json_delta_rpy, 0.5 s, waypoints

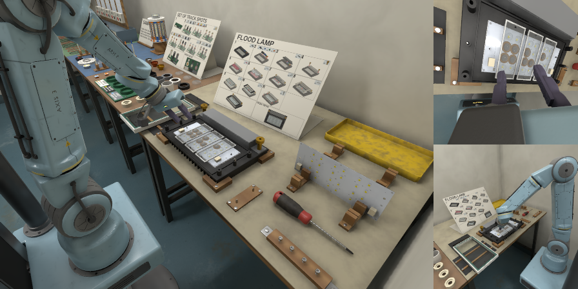R 408 129 97, 46 -26 -85, 39 -80 46, 43. Base. Camera 99 -479 499, 48 63 -61, 78 -63 -3

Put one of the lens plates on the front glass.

{"arm": {"position": {"x": 64.6, "y": -103.2, "z": -15.0}, "rotation": {"roll": 14.8, "pitch": 21.5, "yaw": -21.7}}, "base": {"forward": 0.0, "left": 0.2, "turn_left": 0.0}}
